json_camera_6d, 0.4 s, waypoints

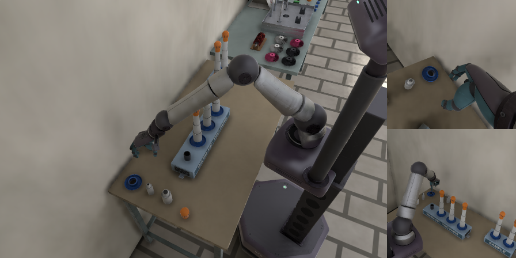R -209 111 1194, 6 64 76, -100 -1 9, 64, tips 15 7 124, 24 87 126, 6 86 125, -10 40 66, -21 39 59. Base. Camera 1884, -6 -64 -77
{"arm": {"position": [-0.209, 0.111, 1.194], "rotation": [-0.067, 0.764, -0.641, -0.996, -0.009, 0.093], "gripper": 0.064, "thumb": [0.015, 0.007, 0.124], "index": [0.024, 0.087, 0.126], "middle": [0.006, 0.086, 0.125], "ring": [-0.010, 0.040, 0.066], "little": [-0.021, 0.039, 0.059]}, "base": [0.000, 0.000, 0.000]}

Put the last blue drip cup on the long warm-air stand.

{"arm": {"position": [-0.287, 0.219, 1.244], "rotation": [0.039, 0.763, -0.645, -0.998, 0.068, 0.019], "gripper": 0.065, "thumb": [0.015, 0.007, 0.124], "index": [0.024, 0.087, 0.125], "middle": [0.006, 0.086, 0.125], "ring": [-0.010, 0.040, 0.066], "little": [-0.021, 0.039, 0.059]}, "base": [0.000, 0.000, 0.000]}
